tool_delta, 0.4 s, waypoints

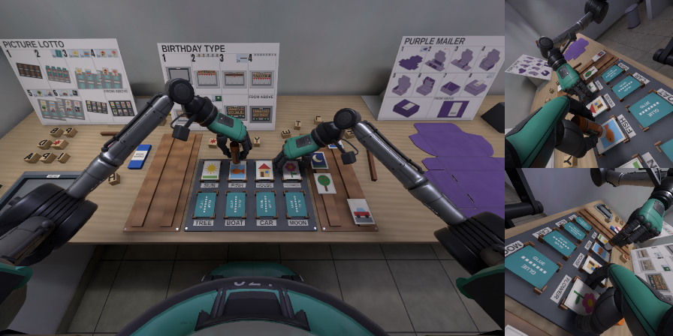R 127 465 320, -2 100 0, -100 -2 -1, 54, tips 15 9 124, 24 78 125, 7 78 126, -10 42 58, -22 41 53. L -52 395 324, 0 100 -1, -100 0 0, 18, tips 14 -31 124, 24 -65 125, 6 -63 125, -10 -43 55, -22 -42 50. Base. Head 0 48. Camera 493, 0 82 57, 100 0 0

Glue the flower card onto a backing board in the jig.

R500494488501500501510t500494500i500508500m500508500r500500500l501499501 L501500500500500501485t503474490i497515494m499513494r500500500l501501502 B500500500 E500500
